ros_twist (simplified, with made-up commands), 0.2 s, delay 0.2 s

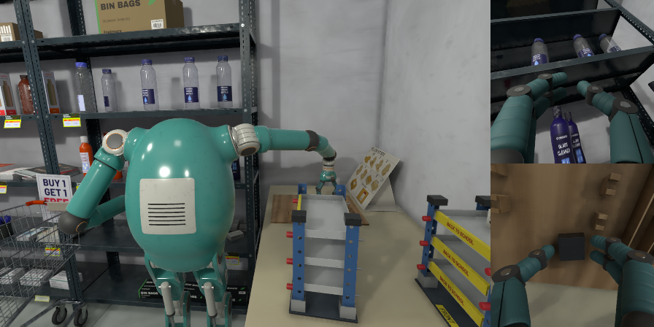R 433 -660 30, 0 2 -100, -14 99 2, 48, tips 0 -33 146, 12 32 146, -12 32 147. L 286 248 320, 50 -25 83, -5 -96 -26, 13, tips 0 15 145, 12 -15 146, -12 -15 146. Base. Camera -1016 -300 539, 98 6 -21, 5 -100 -3

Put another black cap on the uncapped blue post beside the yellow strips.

right_twist: {linear: {x: 0.000, y: 0.000, z: 0.000}, angular: {x: 0.00, y: 0.00, z: 0.00}}
right_gripper: {position: 0.043}
right_thumb: {thumb_x: 0.000, thumb_y: 0.025, thumb_z: 0.000}
right_index: {index_x: 0.000, index_y: -0.020, index_z: 0.000}
right_middle: {middle_x: 0.000, middle_y: -0.020, middle_z: 0.000}
left_twist: {linear: {x: 0.000, y: 0.000, z: 0.000}, angular: {x: 0.00, y: 0.00, z: 0.00}}
left_gripper: {position: 0.013}
left_thumb: {thumb_x: 0.000, thumb_y: 0.000, thumb_z: 0.000}
left_index: {index_x: 0.000, index_y: 0.000, index_z: 0.000}
left_middle: {middle_x: 0.000, middle_y: 0.000, middle_z: 0.000}
cmd_vel: {linear: {x: 0.000, y: 0.000}, angular: {z: 0.00}}
